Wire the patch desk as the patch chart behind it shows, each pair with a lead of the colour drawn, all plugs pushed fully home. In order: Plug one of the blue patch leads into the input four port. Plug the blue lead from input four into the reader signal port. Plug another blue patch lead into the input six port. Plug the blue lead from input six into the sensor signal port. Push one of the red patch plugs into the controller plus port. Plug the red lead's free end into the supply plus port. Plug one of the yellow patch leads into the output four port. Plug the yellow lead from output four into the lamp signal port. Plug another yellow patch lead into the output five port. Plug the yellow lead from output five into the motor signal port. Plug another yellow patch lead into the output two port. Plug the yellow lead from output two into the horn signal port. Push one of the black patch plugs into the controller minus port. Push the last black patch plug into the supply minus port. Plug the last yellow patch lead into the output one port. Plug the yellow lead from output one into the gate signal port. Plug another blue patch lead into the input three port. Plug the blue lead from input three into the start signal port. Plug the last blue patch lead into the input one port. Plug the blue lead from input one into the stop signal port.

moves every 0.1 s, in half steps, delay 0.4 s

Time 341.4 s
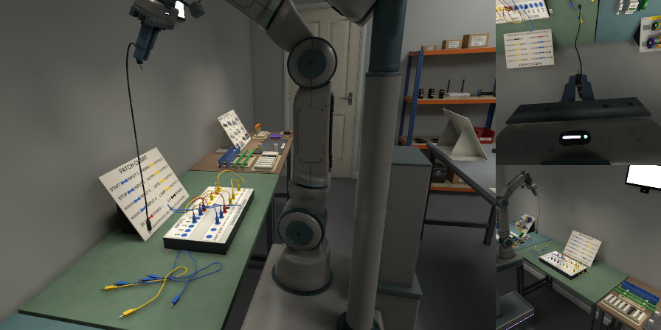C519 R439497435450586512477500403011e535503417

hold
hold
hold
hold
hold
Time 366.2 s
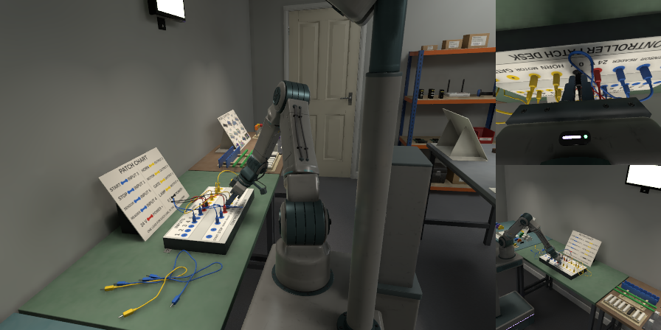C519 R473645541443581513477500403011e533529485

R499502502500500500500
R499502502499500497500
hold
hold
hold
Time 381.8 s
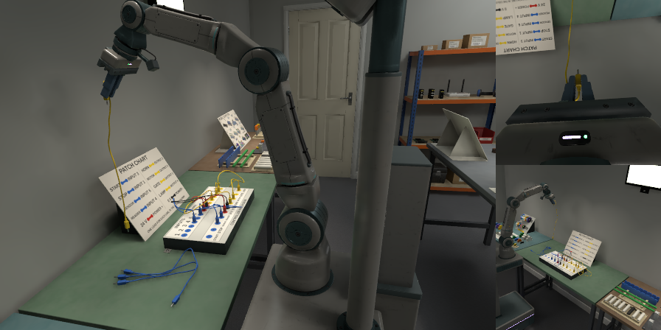C519 R401519465443581513478500402011e510506428

hold
hold
hold
hold
hold
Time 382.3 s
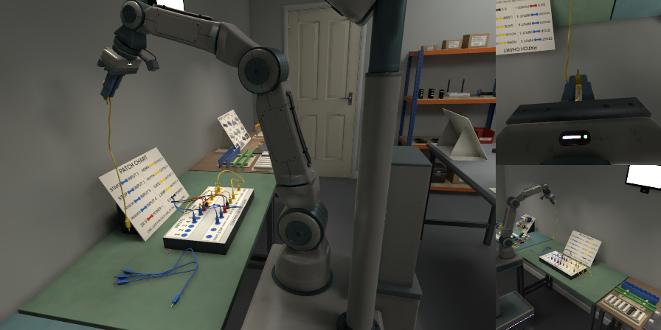C519 R401519465443581513478500402011e510506428

hold
hold
hold
hold
hold
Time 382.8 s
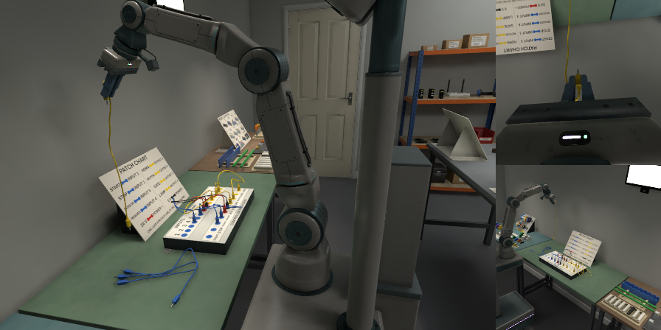C519 R401519465443581513478500402011e510506428

hold
hold
hold
hold
hold
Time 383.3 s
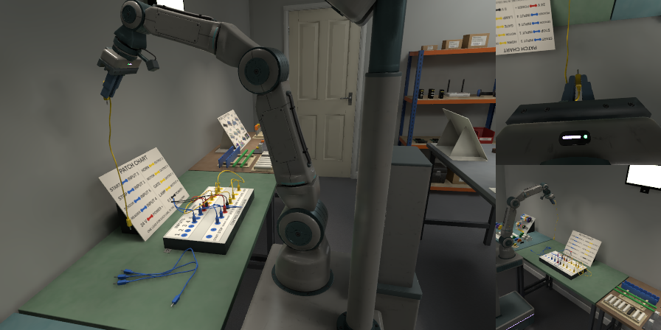C519 R401519465443581513478500402011e510506428

hold
hold
hold
hold
hold
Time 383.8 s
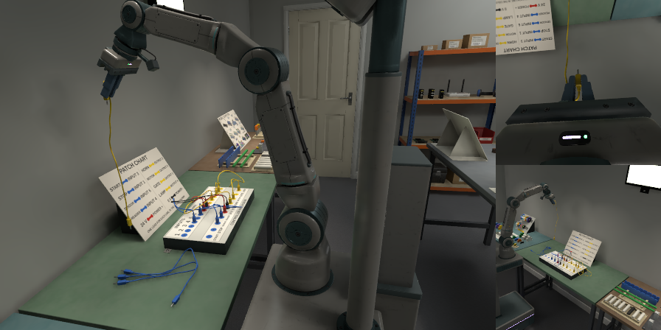C519 R401519465443581513478500402011e510506428

R497508496
R497518489
R493526483
R491530482
R490536484
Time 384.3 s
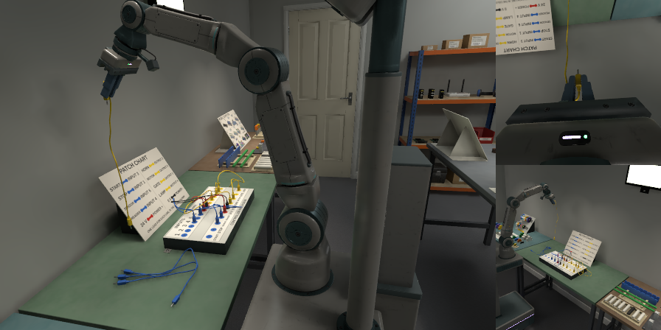C519 R401520465443581513478500402011e511506427

R493538487
R493542492
R494546495
R494550499
R496550503
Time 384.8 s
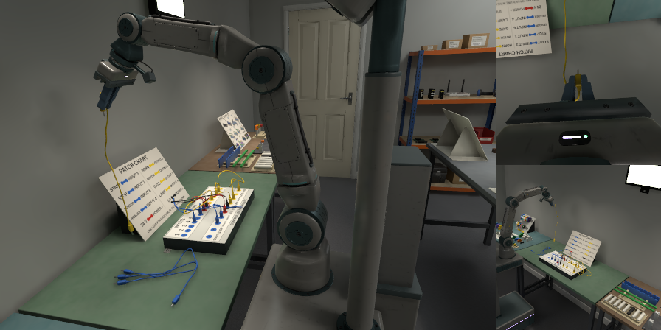C519 R399529460443581513478500402011e513505426

R499552506
R499554511
R501558519
R505558530
R512554547
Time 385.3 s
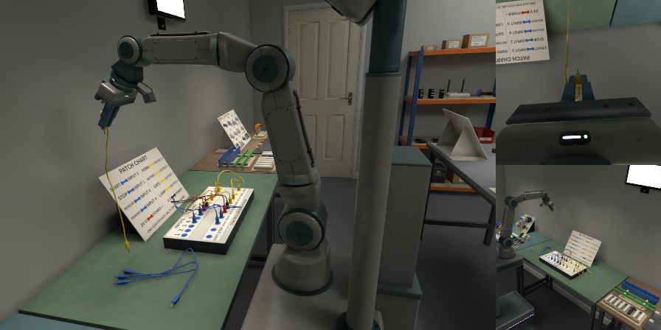C519 R398542460443581513478500402011e514505425

R517550563
R521558581
R522568595
R526570602
R526570602
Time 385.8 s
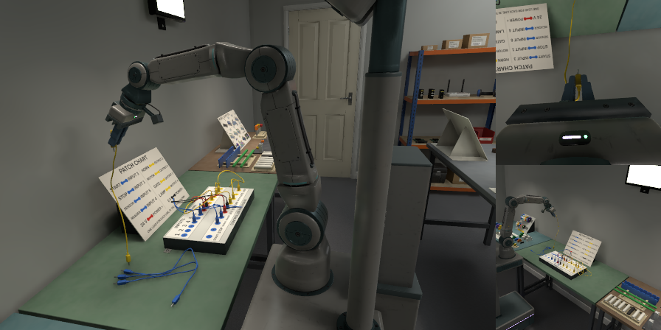C519 R400557470443581513478500402011e514505427

R527570600
R525572599
R526572602
R526572602
R525574599
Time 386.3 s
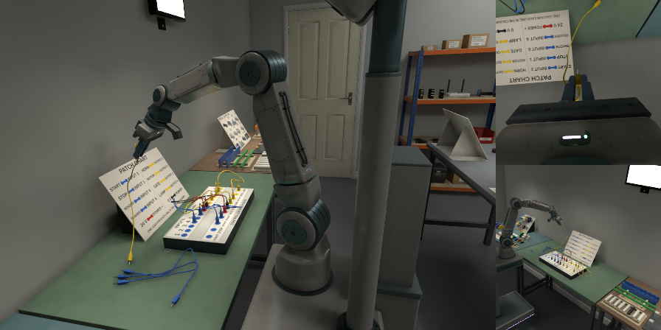C519 R406576497443581512478500402011e507508437

R526574597
R525574599
R528574598
R540570596
R555562590501502498500
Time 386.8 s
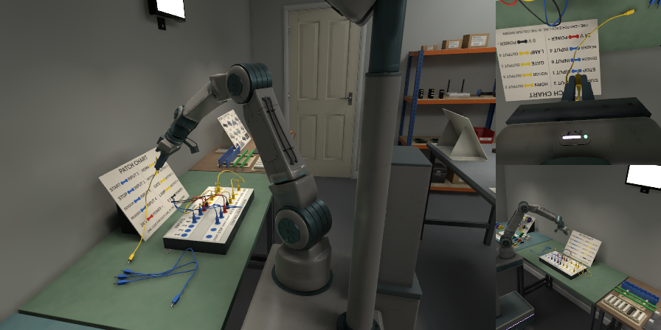C519 R413596524443581512478500402011e500516455

R579546573
R602532556
R616528538
R611534525
R583556514
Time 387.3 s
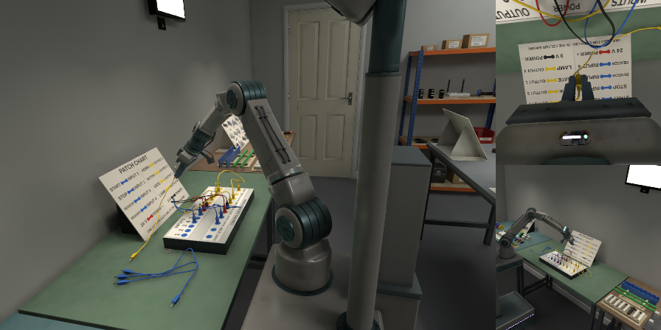C519 R426613548443581513478500403011e501527473

R553576507
R523580503
R508570502
R500552500
R500538500
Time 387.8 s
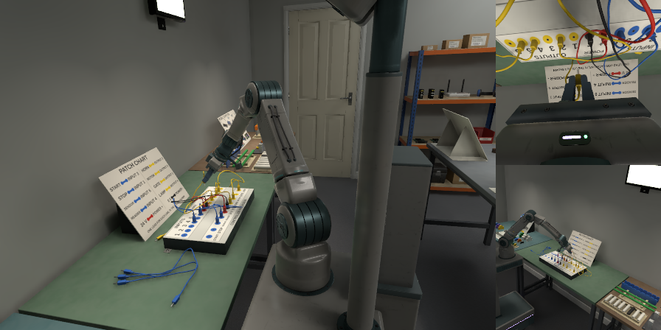C519 R450626555443581513478500403011e513528481

R500522500
R501512498
hold
R500502500
hold
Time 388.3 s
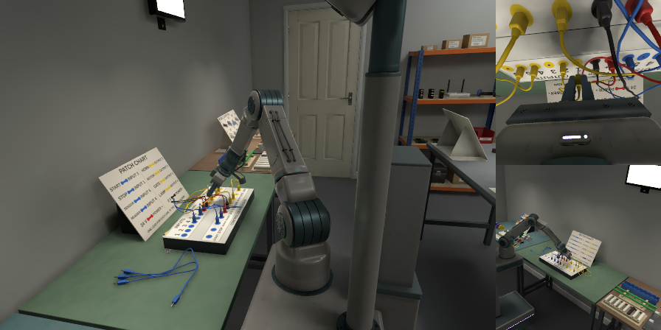C519 R451640555443581513477500403011e513534487

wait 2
R501504498
R503508499
R503510499
R502510501
R500512500
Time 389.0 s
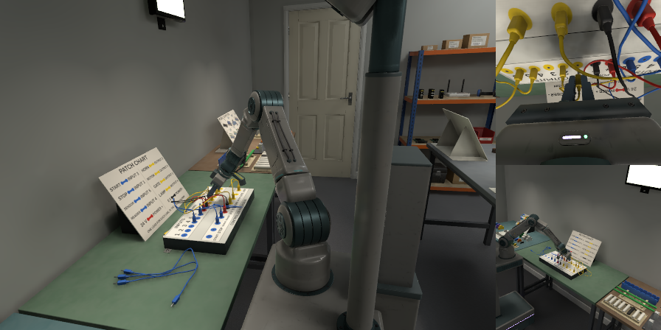C519 R451640555443581513477500403011e514535488

R500512500
R500510500
R500512500
R500514500
R500516500
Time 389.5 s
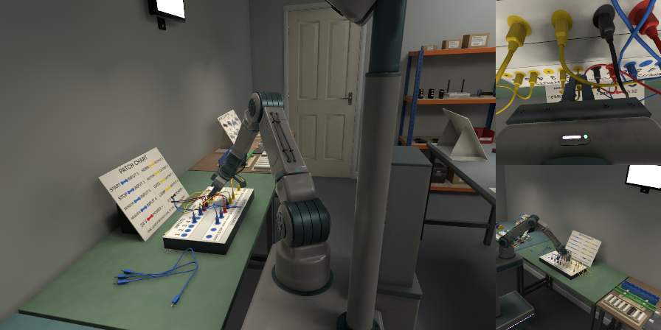C519 R452643555443581513478500403011e514536489

R500516500
R500520500
R500522500
R500520500
R500526500
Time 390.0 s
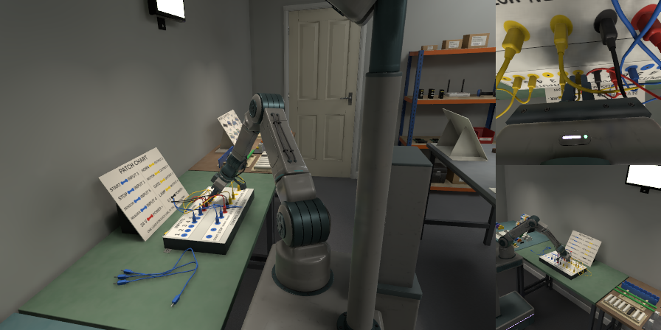C519 R452645555443581513478500403011e515537490

R499502502500500500500
R499502502499500497500
hold
hold
hold
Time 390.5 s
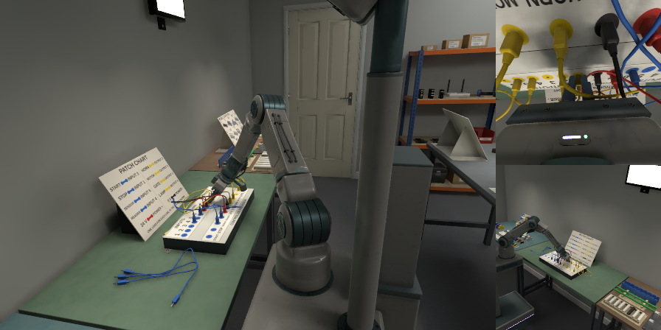C519 R452646555442580514478501403011e516538491

hold
hold
R500502500500500500514
R502502501498500499510
hold
hold
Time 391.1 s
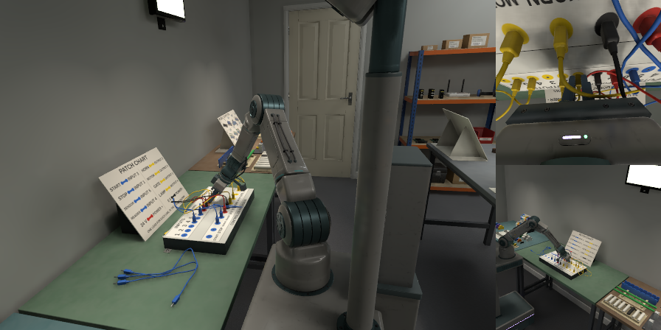C519 R452646555443581513478500403011e515538491

hold
R501496498
R503490499
R505478498
R510468498
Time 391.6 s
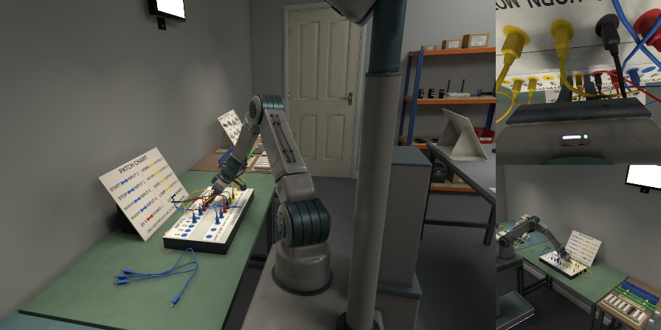C519 R452646555443581513478499403021e514538491

R514458496
R515450497500500500506
R511450497
R504452497
R496446495498510495500
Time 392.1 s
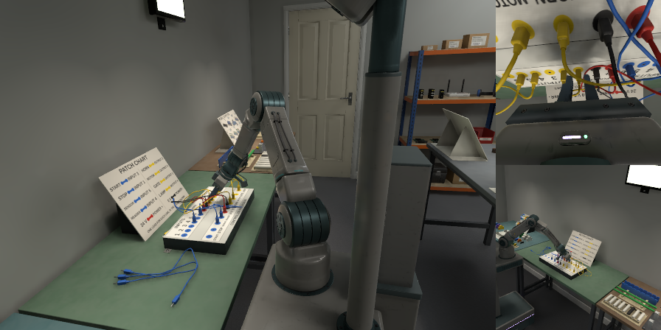C519 R454640554443581513478500403021e515534487

R487434491496526486500
R476438476493540478500
R466452466489550474500
R458468460486554475500
R453480457483556476500
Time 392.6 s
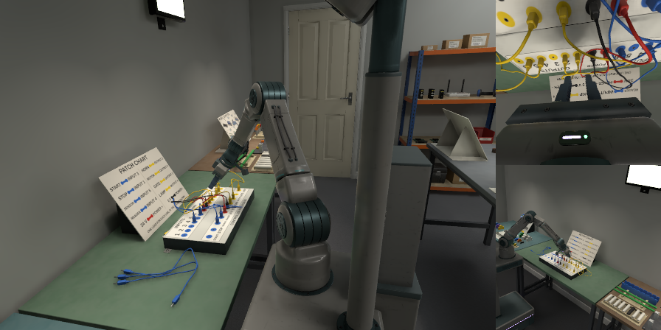C519 R454625553448584516469499405027e512525477

R453492455481556476500
R453500453477554479500
R453504453475554483500
R453504453474554484500
R453504453473556486500
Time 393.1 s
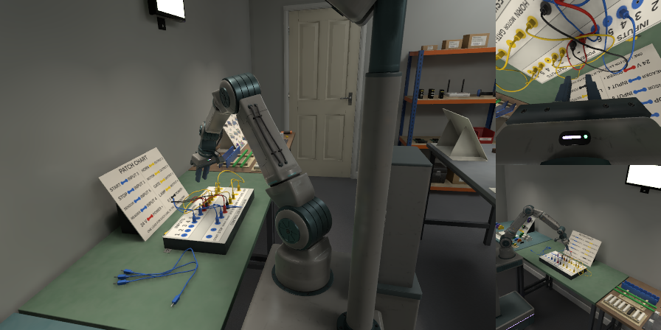C519 R444617542478595522428499431027e490522458

R453504453472556490500
R453504453470554493500
R453504453471554496500
R451506452470554500500
R450506449471552503500
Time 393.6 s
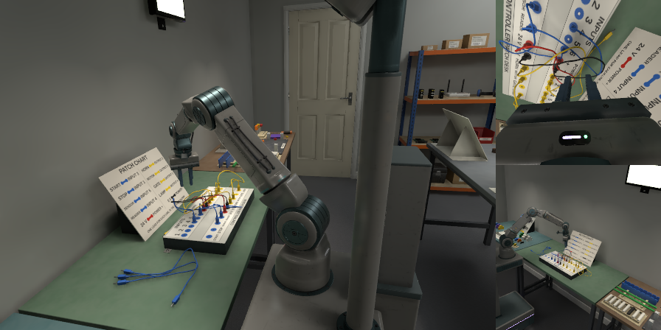C519 R431617529499600503403500476027e474532455

R450508449478540504500
R451512452487522502500
R465514464495508502500
R482518482
R497514496
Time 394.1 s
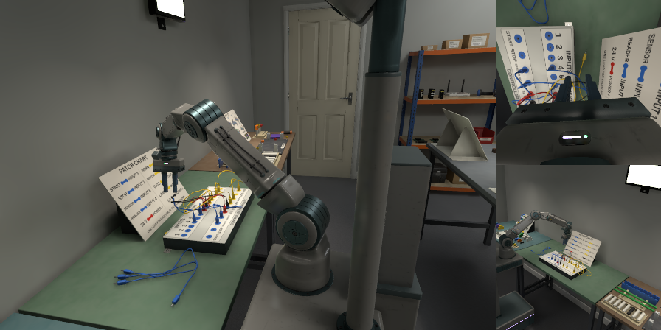C519 R418619516495598479402500522027e468539458

hold
hold
R501512503e492508498
R500528504
R498548504492500503500
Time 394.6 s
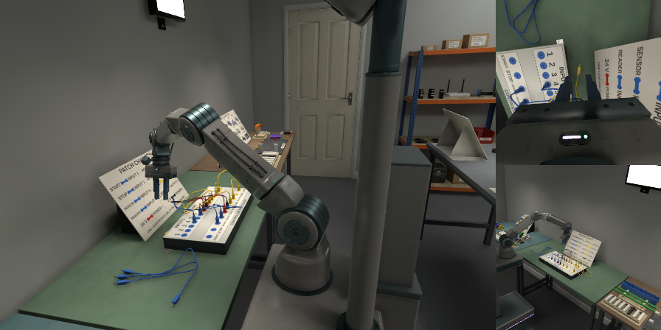C519 R413622511494597476403500525027e466541457

R502562505484500505500
R503572508477498506500
R500574504474496507500
R500574500472496506500
R500570500474498507500
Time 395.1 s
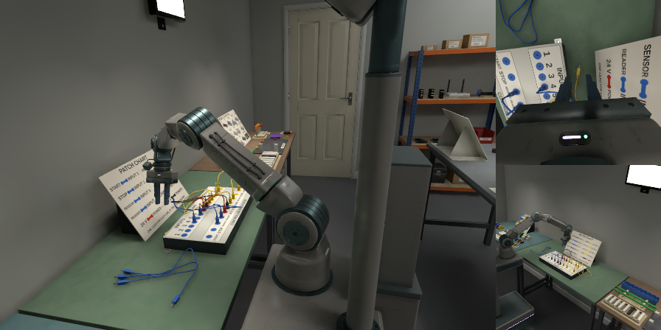C519 R413631512492595471403500525027e464546461

R500562500484500505500
R500550500494500503500
R501534498
R500522500500500500500
hold
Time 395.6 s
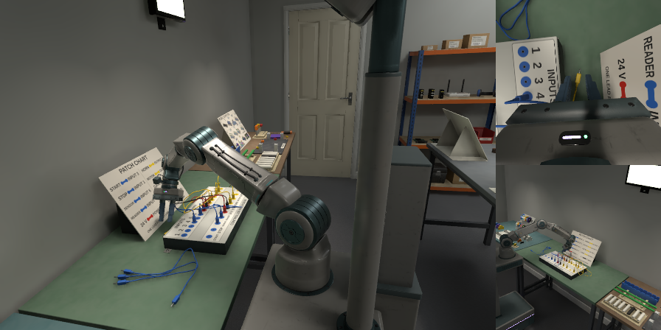C519 R413650513489586451403500523027e463563475

R500502500
hold
hold
R500500500
R501504498
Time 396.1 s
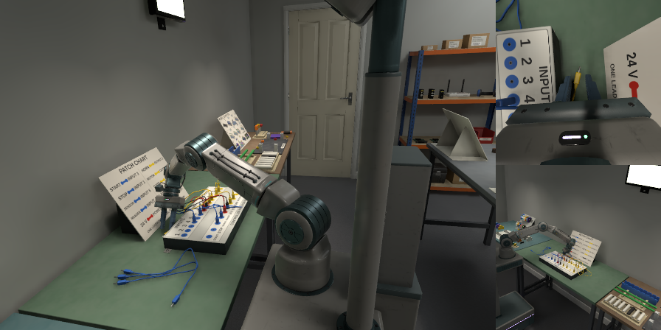C519 R413656513488586450403500523027e463566476

R500508496
R500510496
R501510498
R502512501
R500512500
R500512500
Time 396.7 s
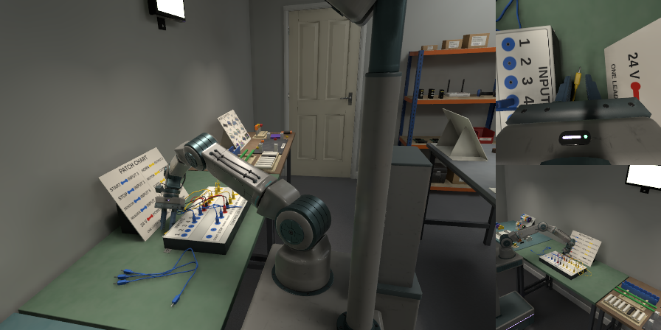C519 R413657512488586450403500523027e462566476

R500512500
R500512500
R500512500
R500500500
hold
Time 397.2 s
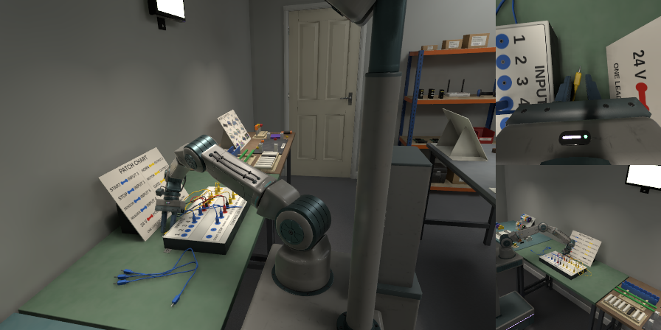C519 R413660512488586450403500523027e462568477

hold
hold
hold
hold
R500500500500500500473
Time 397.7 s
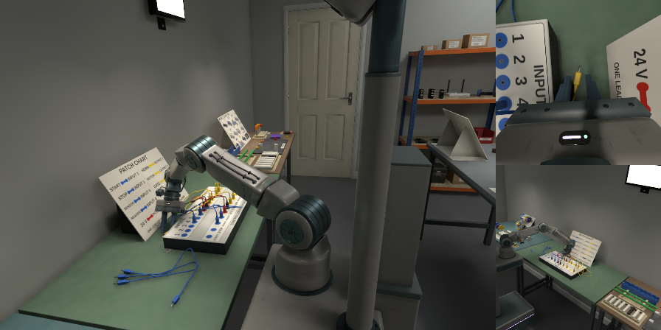C519 R413660512488586450403500523027e462568477

hold
hold
hold
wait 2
R500486500499500502500
R500468500500500504500
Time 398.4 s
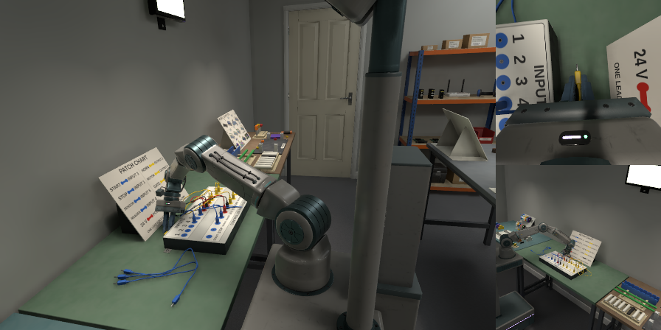C519 R413660512488586450403500523011e462568477

R500440500503500511500
R500416500504496518500
R500404500505488530500
R500402500505480541500
R500404500510474550500
R503406504515470553500
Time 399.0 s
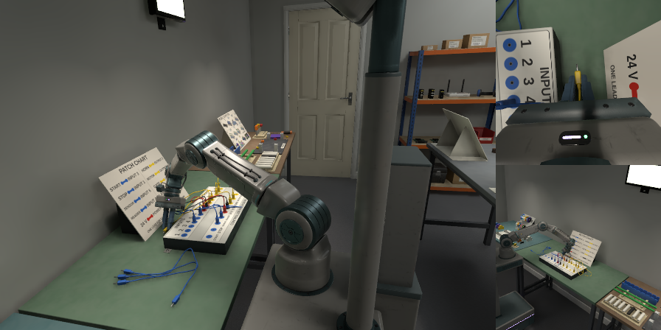C519 R413651512483586451403494523011e466558475

R505410516522470552500
R508416531528472553500
R517434558534474552500e551470511
R523454580538476547500
R527476595542478545500
